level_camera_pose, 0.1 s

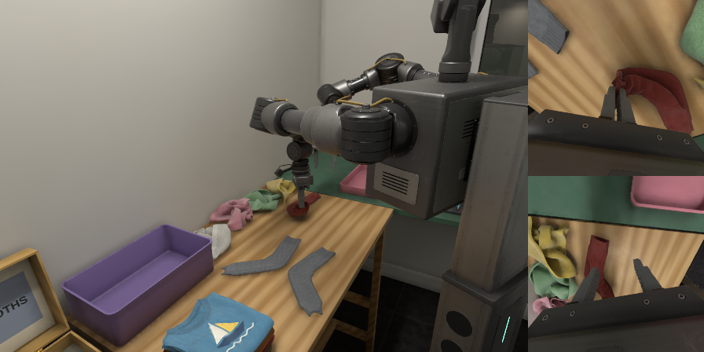R 232 500 1342, 0 100 0, 97 0 -24, 61. L 117 592 1180, 2 99 -13, -7 13 99, 6. Base. Camera 662, -2 37 93, 100 4 0
R558625586500600500597500476061 L529648545502599487493513599006 B500500500

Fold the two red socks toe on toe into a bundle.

R559625583500600500597500477061 L531648542502599486493514599006 B510500497
